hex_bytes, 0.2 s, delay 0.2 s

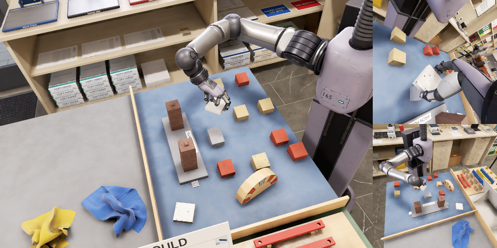R 34 725 760, 0 100 0, 87 0 -49, 55, tips 13 5 104, 20 73 105, 5 73 105, -9 36 47. Base. Camera 868, -7 73 68, 100 10 0

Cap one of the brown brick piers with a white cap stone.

6D16607658027F0AAC823800800800800800800800800800800800800800800800
